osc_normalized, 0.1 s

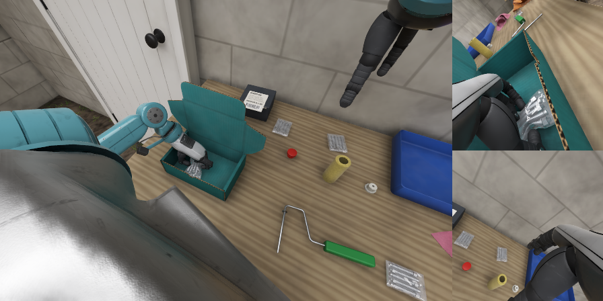R 450 81 379, 0 0 -100, 100 0 0, 96, tips 15 -12 123, 21 106 124, 4 106 125. L 290 359 2, -1 0 -100, -50 87 0, 22, tips 17 -21 107, 16 -73 108, 6 -43 73. Base. Head 44 54. Camera 113 51 557, 43 41 -81, 69 -72 0

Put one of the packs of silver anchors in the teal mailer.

[0.000, 0.000, 0.000, 0.000, 0.000, 0.000, -1.00, 0.000, 0.000, 0.000, 0.000, 0.000, 0.000, 0.000, 0.000, 0.000, 0.000, 0.000, 0.000, 0.000, 0.000, 0.000, 0.33, 0.000, 0.000, 0.000, 0.000, 0.000, 0.000, 0.000, 0.000, 0.000, 0.000, 0.000, 0.000, 0.000, 0.000]
